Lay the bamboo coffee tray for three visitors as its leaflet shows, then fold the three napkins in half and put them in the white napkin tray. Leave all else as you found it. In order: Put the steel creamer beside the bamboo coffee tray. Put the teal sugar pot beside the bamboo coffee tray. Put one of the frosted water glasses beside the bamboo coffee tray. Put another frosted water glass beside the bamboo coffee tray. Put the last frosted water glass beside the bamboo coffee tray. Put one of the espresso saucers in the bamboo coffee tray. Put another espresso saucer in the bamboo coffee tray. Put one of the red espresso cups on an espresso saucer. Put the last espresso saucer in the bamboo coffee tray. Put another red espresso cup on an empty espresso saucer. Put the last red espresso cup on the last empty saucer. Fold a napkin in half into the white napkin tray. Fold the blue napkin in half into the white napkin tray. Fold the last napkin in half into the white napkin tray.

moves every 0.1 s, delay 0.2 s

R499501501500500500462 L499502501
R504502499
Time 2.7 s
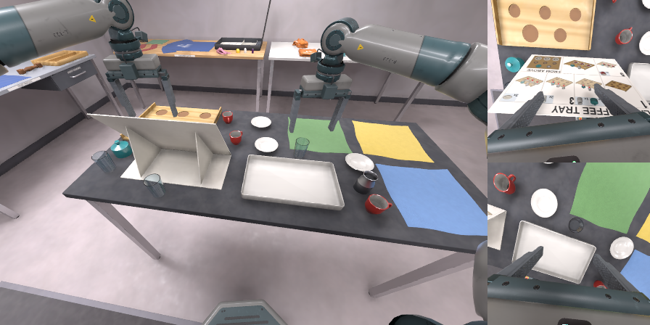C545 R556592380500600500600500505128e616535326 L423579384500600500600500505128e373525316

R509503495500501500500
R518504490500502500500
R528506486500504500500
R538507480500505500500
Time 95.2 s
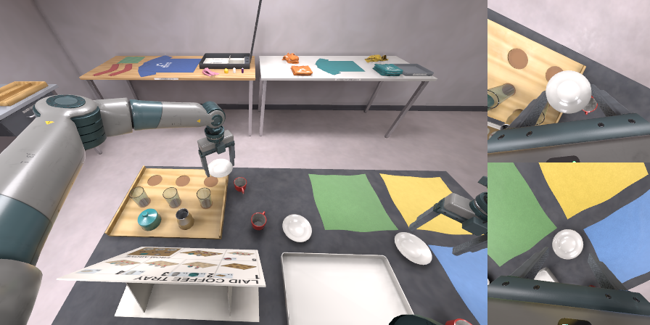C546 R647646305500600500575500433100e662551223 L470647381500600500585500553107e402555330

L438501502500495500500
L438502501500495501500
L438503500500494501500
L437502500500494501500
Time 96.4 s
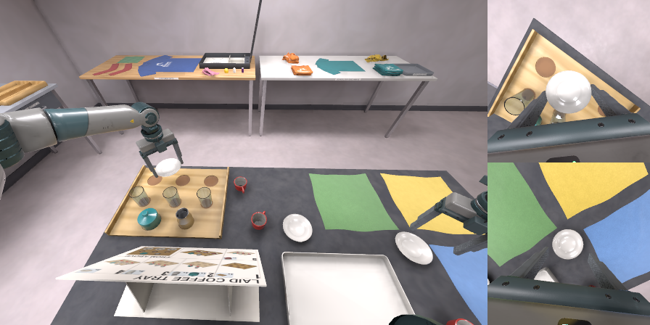C546 R647646305500600500574500433100e662551223 L413648383500600500574500567107e368554312

L455526500500496501500
L471534499
L484536499
L493531498
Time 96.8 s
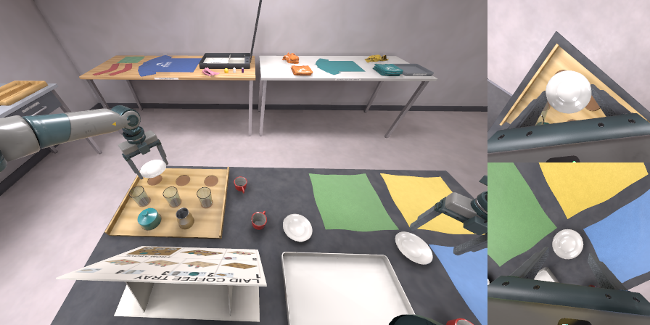C546 R647645305500600500574500433100e663551223 L396652384500600500570500571107e363557307

L498524499
hold
L499507499
hold
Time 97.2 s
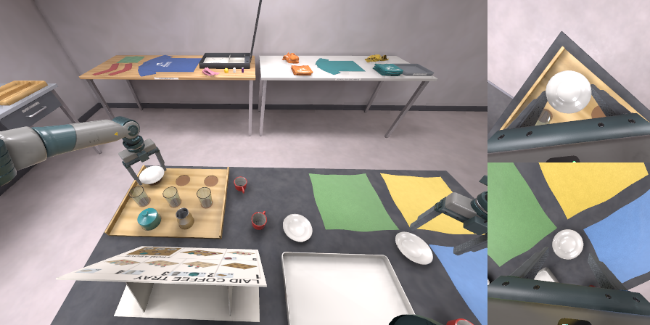C546 R647646305500600500575500433100e663551223 L392662384499600500569501572107e364563307

hold
L499500498500500499500
hold
L499500498
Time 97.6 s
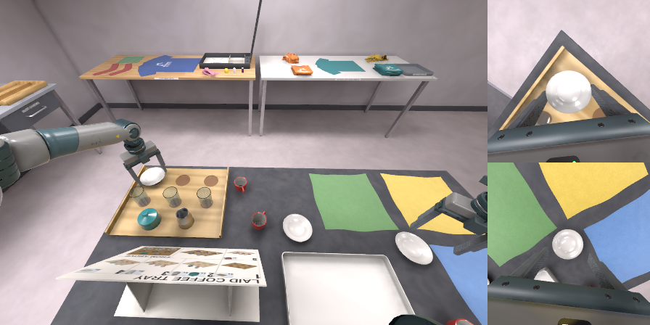C546 R647646305500600500575500433100e663551223 L392664384499600500569500572107e364564307

hold
L500503499
L500506499
L500509499
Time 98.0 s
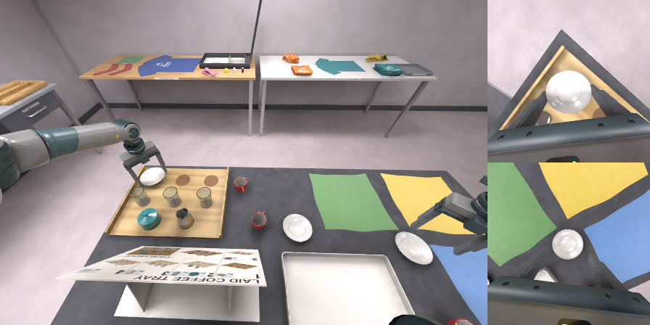C546 R647646305500600500574500433100e663551223 L392664384500600500569500572107e364564307

L499510499
L499509499
L499507498
hold
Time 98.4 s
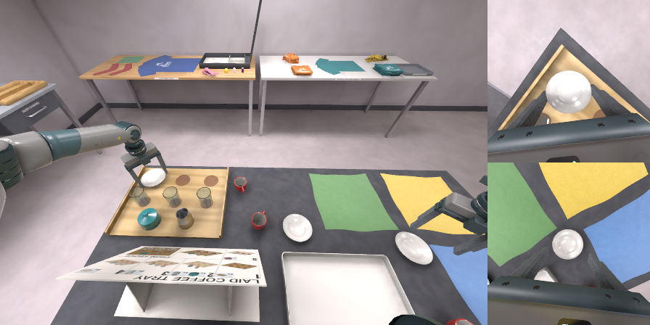C546 R647646305500600500575500433100e662551223 L392666384500600500569500572107e364565308

hold
hold
L499501499500500500521
hold
hold
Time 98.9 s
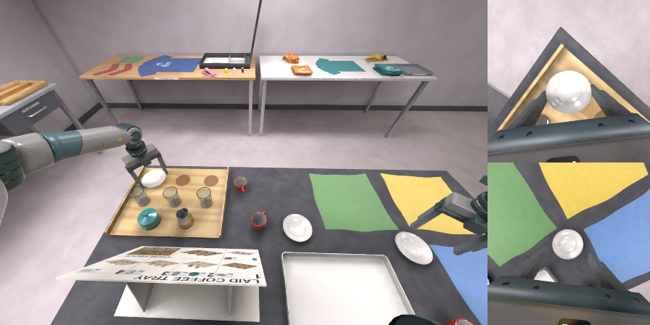C546 R647646305500600500575500433100e662551223 L392668384500600500569500572107e365566308

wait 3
L499493498
L499485498
L499474499e505484506
L499464499e504480506
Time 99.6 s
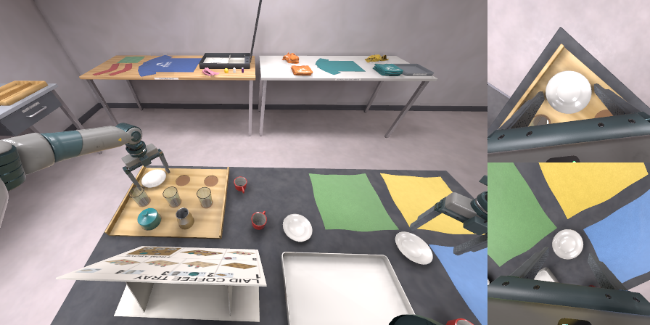C546 R647646305500600500574500433100e662551223 L392668384500600500569500572128e365566308

L499453499
L501445498
L507440495500501500500
L518440491
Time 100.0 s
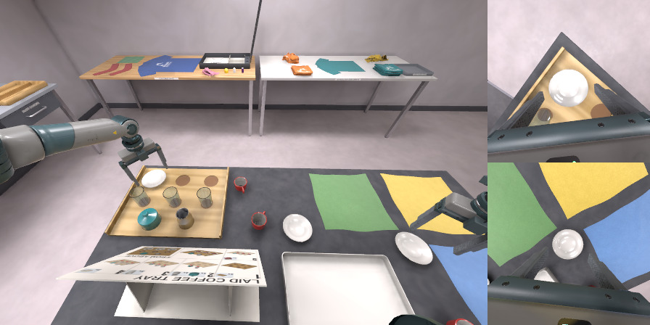C546 R647646305500600500575500433100e663551223 L392658384500600500569500572128e363560307

L535454485500504500500
L550471479500505500500
L561487475499507500500e518490516
L566496473499507500500e523494521
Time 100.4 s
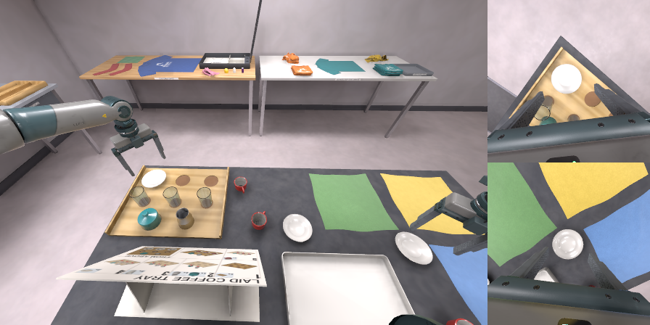C546 R647646305500600500575500433100e663551223 L397640382500600500570500571128e361551305

L568499472499508500500e527496524
L569501472500508499500e529497525
L569501472500508499500
L569500472500507499500
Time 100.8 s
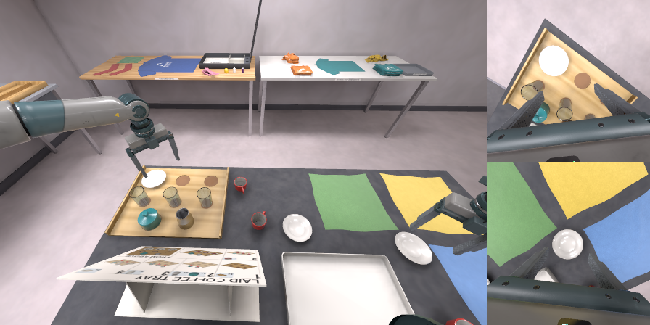C546 R647646305500600500575500433100e662551223 L416637375499600500575500566128e364548308

L569500472500507499500
L569500472500507499500
L568501472500507499500e547500531
L568501472500507500500
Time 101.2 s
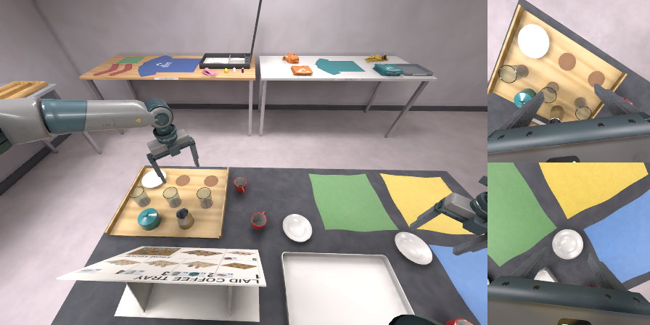C546 R647646305500600500575500433100e662551223 L438637367500600500580500559128e371547314

L568500472499508500500
L569500471499508500500
L569500472499508499500
L569500471500507499500
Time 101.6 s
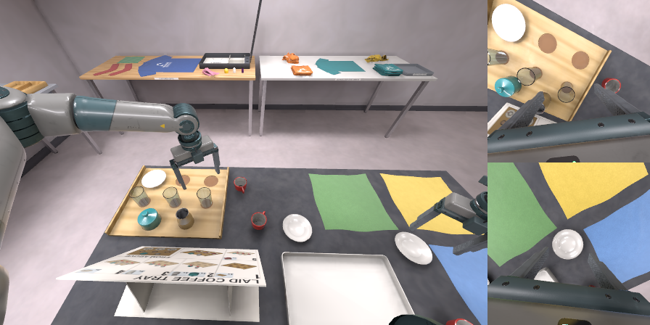C546 R647646305500600500575500433100e662551223 L460637358499600500585500553128e383546322

L569500472500507499500e565503524
L568500472500507499500e570502522
L568500472500508499500
L568500472500508500500
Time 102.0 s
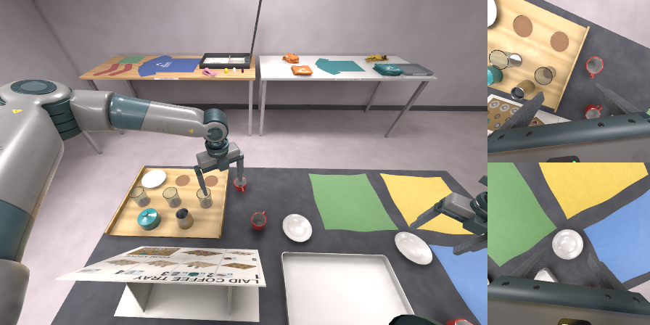C546 R647646305500600500575500433100e662551223 L481637350500600500589500546128e399546329

L569501472500507500500
L569501472500507500500
L569500472500507499500
L568500472500508499500
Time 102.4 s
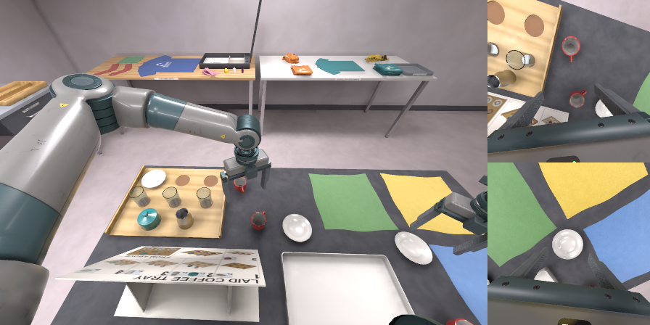C546 R647646305500600500574500433100e662551223 L502637342499600500592501539128e419546334

L568500472501508499500
L568502472501508499500
L567508473501507499500
L562517474500507499500
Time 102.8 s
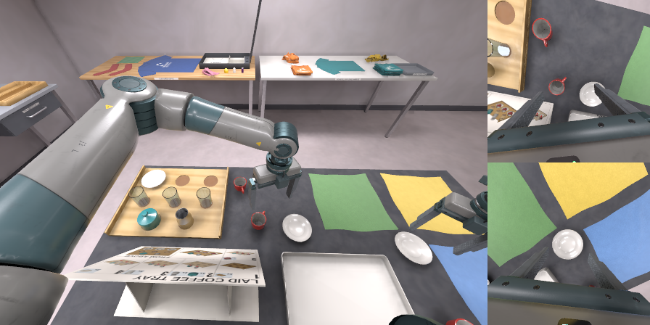C546 R647646305500600500575500433100e662551223 L524637334499600500595501531128e440548336

L548531480
L531541486
L515545492e530533491
Re501503510 L505542496
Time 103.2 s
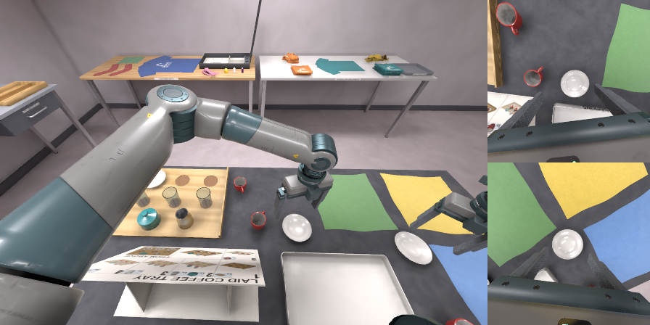C546 R646646305500600500574500433100e661551223 L544641326499600500597501524128e460552333

L501534498
L499526498
hold
L499507499
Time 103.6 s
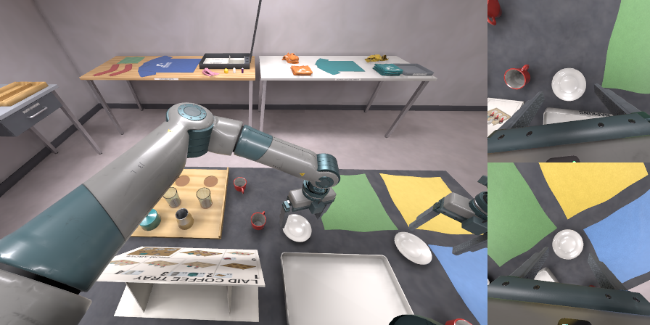C546 R646646305500600500575500433100e662551224 L548655325500600500597500523128e465561331

hold
hold
hold
hold
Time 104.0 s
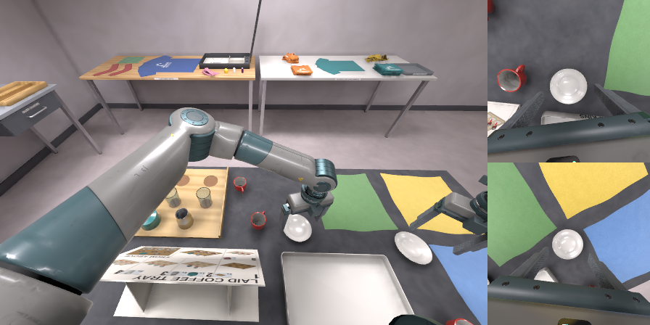C546 R646646305500600500575500433100e662551223 L548658325500600500597500523128e465563331

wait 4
L498504499
L498510499
L498516499
L498520499
L499522499
L499522498
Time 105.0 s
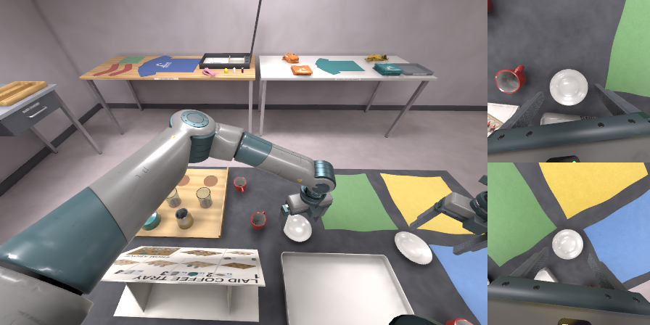C546 R646646305500600500575500433100e662551223 L548660325500600500597500523128e466565331

L499519499
L499515498
L498510499
hold
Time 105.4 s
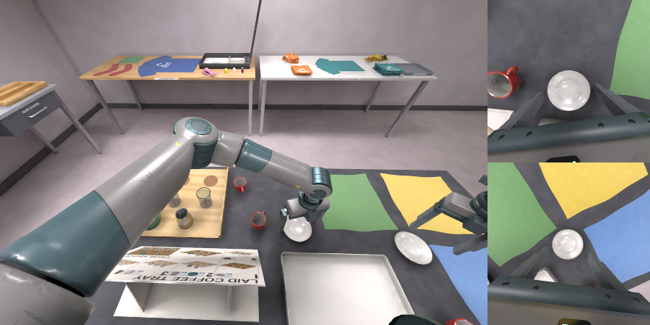C546 R646646305500600500575500433100e662551223 L548667325500600500597500523128e466569330

hold
hold
L499500498
hold
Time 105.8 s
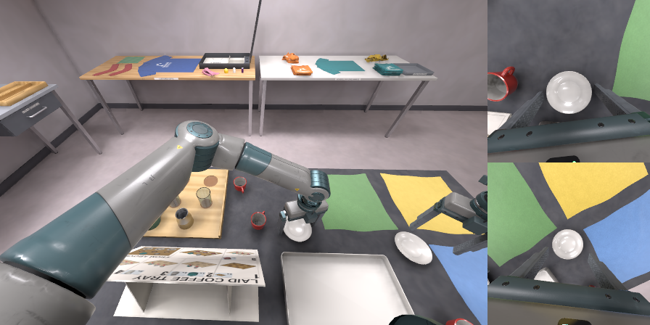C546 R646646305500600500575500433100e662551223 L548670325500600500597500523128e466571330

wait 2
L499500499500501500494
hold
L499500499500500500494
hold
L499500498500500500494
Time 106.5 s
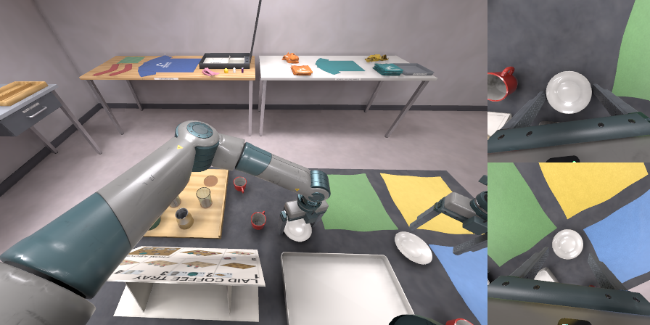C546 R646646305500600500575500433100e662551223 L548670325500600500597500523122e467571330

hold
L499500498501500500494
hold
L498500499501500500494
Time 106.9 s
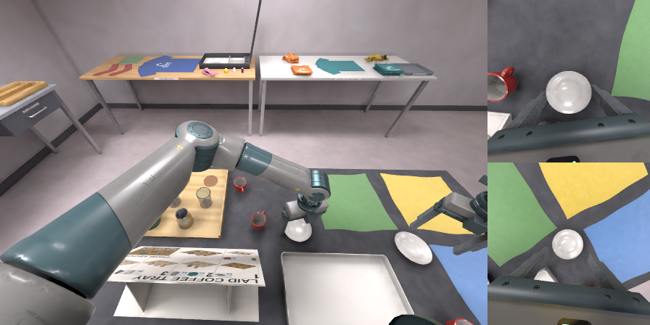C546 R646646305500600500575500433100e662551223 L548670325500600500597500523110e467571330

L498500499500500500500
hold
hold
hold
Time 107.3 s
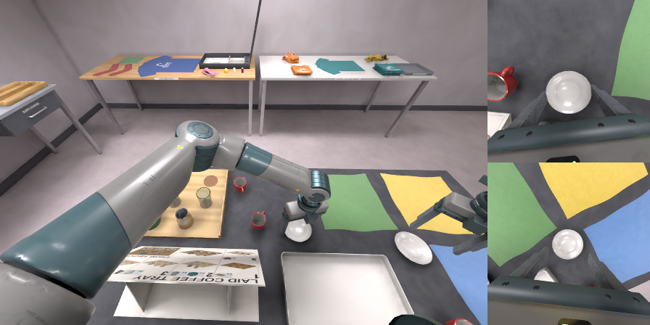C546 R646646305500600500575500433100e662551223 L548670325500600500597500523106e467571330

L499492499
L499484499
L499472499
L498462499
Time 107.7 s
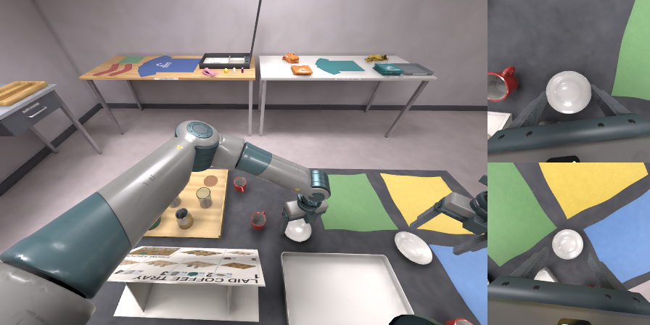C546 R646646305500600500575500433100e662551223 L548669325500600500597500523106e467571330

L497452500
L494446504
L485449512500498500500
L474457523500496500500
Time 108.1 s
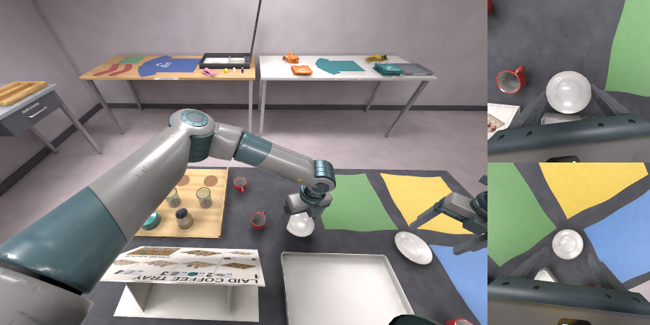C546 R646646305500600500575500433100e662551223 L547657325500600500597500523106e465564331

L464471533500495500500
L458484539500494500500
L455494542500493500500
L454499543500493500500e468499505
